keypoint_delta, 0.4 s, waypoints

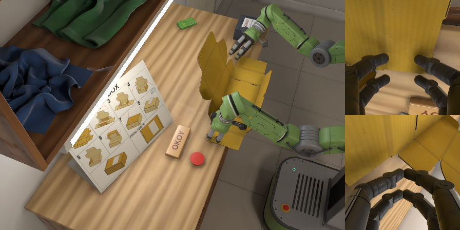R 303 1093 1160, -66 52 -55, -20 -82 -54, 0, tips 19 -4 146, 18 9 147, -18 6 147, -18 -6 147. L 177 1116 737, -14 96 22, -35 16 -92, 36, tips 19 24 144, 18 -28 146, -18 -27 146, -18 27 147. Base. Camera 1999, 0 81 59, 100 0 0

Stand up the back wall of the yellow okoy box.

R447525472482489513482488514t500504499i500494498m500493497r500506497 L500518496489506469514493533t500534504i500500500m500500500r500501500 B500500500
